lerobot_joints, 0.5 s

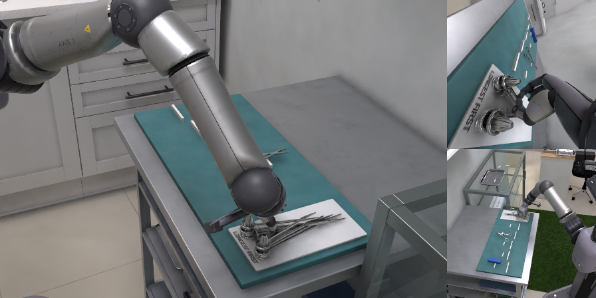R joints 155 56 -76 81 66 -70 -167, 244 -592 45, 27 -24 -93, 80 60 8, 0, tips 14 32 90, 16 44 92, 6 38 53, -9 36 47. Torso joints 760. Base. Camera -393 -914 664, 69 47 -55, 58 -81 3
{"j1.pos": 154.6, "j2.pos": 55.9, "j3.pos": -75.5, "j4.pos": 80.6, "j5.pos": 65.9, "j6.pos": -70.1, "j7.pos": -167.3, "grip.pos": 0, "thumb_x.pos": 14.5, "thumb_y.pos": 32.2, "thumb_z.pos": 90.2, "index_x.pos": 16.1, "index_y.pos": 44.4, "index_z.pos": 92.0, "middle_x.pos": 5.8, "middle_y.pos": 37.6, "middle_z.pos": 52.9, "ring_x.pos": -8.6, "ring_y.pos": 35.8, "ring_z.pos": 46.9, "t1.pos": 759.9, "forward.pos": 0.0, "left.pos": 0.0, "turn_left.pos": 0.0}

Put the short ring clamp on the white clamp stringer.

{"j1.pos": 154.1, "j2.pos": 56.7, "j3.pos": -75.2, "j4.pos": 80.3, "j5.pos": 66.3, "j6.pos": -70.1, "j7.pos": -167.8, "grip.pos": 4, "thumb_x.pos": 14.7, "thumb_y.pos": 26.8, "thumb_z.pos": 90.2, "index_x.pos": 15.5, "index_y.pos": 50.8, "index_z.pos": 91.8, "middle_x.pos": 5.8, "middle_y.pos": 37.1, "middle_z.pos": 54.4, "ring_x.pos": -8.6, "ring_y.pos": 35.3, "ring_z.pos": 48.4, "t1.pos": 760.0, "forward.pos": -0.1, "left.pos": 0.0, "turn_left.pos": 0.0}
